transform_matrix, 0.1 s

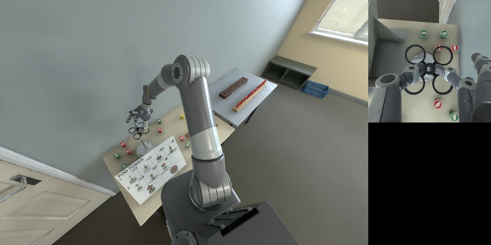R 595 208 1126, -14 52 -84, 95 32 4, 18, tips 0 -22 175, 30 94 177, 0 19 177, -30 94 177. Base. Camera 9 127 1818, 57 -26 -78, -41 -91 0
matrix: -0.288 0.947 -0.139 0.595 0.790 0.318 0.524 0.208 0.541 0.041 -0.840 1.126; gripper: 0.018; thumb: 0.000 -0.022 0.175; index: 0.030 0.094 0.177; middle: 0.000 0.019 0.177; ring: -0.030 0.094 0.177
base: 0.000 0.000 0.000

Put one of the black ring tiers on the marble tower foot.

matrix: -0.289 0.948 -0.135 0.595 0.788 0.316 0.528 0.214 0.543 0.046 -0.838 1.123; gripper: 0.003; thumb: 0.000 -0.006 0.169; index: 0.030 0.095 0.176; middle: 0.000 -0.003 0.167
